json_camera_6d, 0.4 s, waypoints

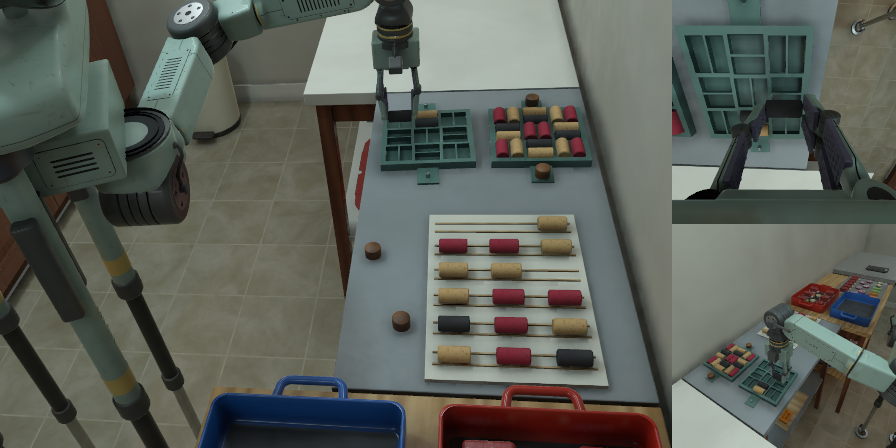R 122 -228 1306, 11 74 66, -99 3 14, 44. Base. Camera 795, -11 -74 -66
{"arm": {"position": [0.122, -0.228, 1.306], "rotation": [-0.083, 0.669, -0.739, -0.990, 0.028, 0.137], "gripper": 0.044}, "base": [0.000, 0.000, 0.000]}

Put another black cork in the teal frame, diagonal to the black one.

{"arm": {"position": [0.121, -0.219, 1.322], "rotation": [-0.083, 0.672, -0.736, -0.990, 0.026, 0.135], "gripper": 0.040}, "base": [0.000, 0.000, 0.000]}
